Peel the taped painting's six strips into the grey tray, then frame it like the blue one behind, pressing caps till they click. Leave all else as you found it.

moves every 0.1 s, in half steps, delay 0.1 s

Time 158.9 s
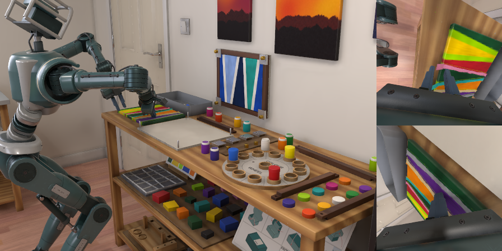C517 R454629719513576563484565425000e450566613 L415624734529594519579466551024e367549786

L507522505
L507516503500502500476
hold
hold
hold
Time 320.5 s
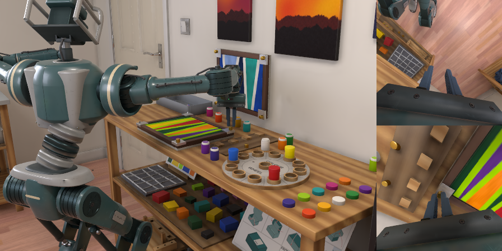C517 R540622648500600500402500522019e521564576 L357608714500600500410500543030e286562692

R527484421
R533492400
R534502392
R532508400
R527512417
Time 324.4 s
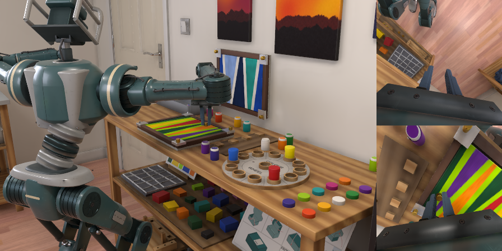C517 R509619647501600499402501522015e521562576 L358607714500600501410500543030e286562692

R402502580e501452610
R398500575e491460612
R391500566e483462609
R386500561e473466611
R384500555e464472609
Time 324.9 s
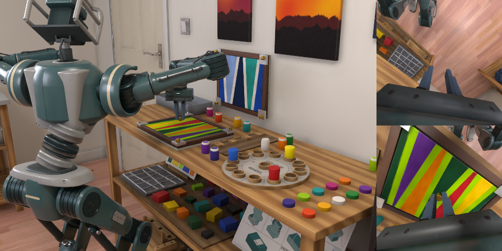C517 R481619667500600499402501522015e518550607 L358607714500600501410500543030e286561692

R386502553e454476609
R389502556
R397504559
R413510554
R430516546
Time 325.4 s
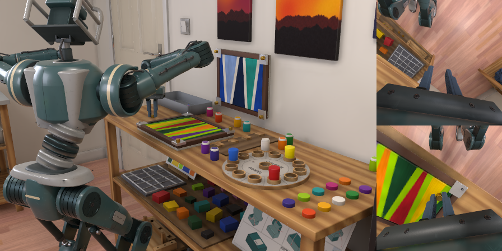C517 R454619680500600499402500522015e507547630 L358607714500600501410500543030e286561692

R452514534e460500546
R473510519
R489504508
hold
hold
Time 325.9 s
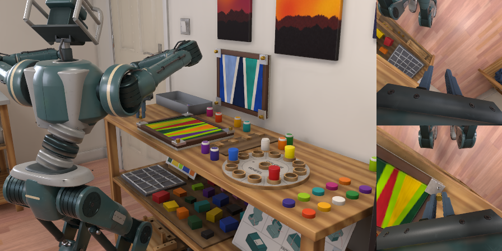C517 R442622687500600500402500522015e498547641 L358607714500600500410500543030e286561692

hold
R498502490
R497504482
R497502482
R496504489
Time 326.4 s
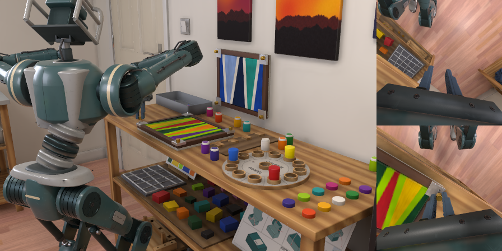C517 R442623685500600500402500522015e499547640 L358607714500600500410500543030e286561692

R497508494
R500512498
R500514500
R500514500
hold
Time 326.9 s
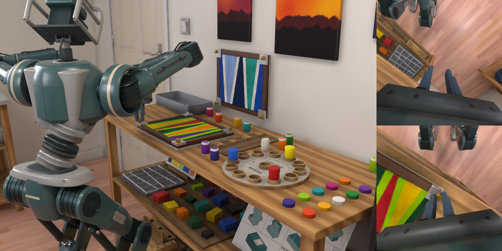C517 R442626684500600500402500522015e499549641 L358607714500600500410500543030e286561692

R500502500
hold
hold
R500502500500500500510
R500502500500500500506
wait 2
